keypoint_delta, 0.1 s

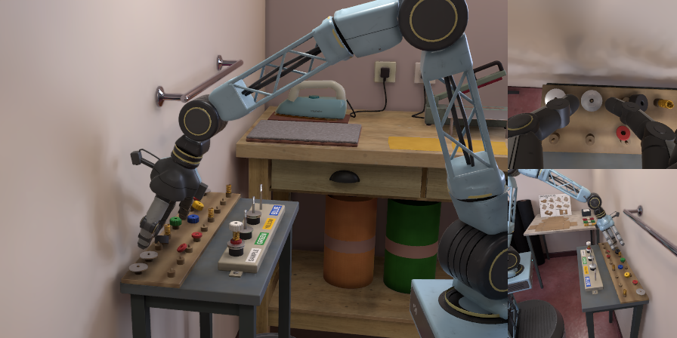R -213 543 1363, -42 90 9, 20 0 98, 35, tips 0 -30 176, 30 124 157, 0 28 178, -30 125 157. Camera 607, 0 28 96, 100 0 0

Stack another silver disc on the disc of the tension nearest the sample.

R499510501502499505500499495t500503500i500500500m500497500r500500500
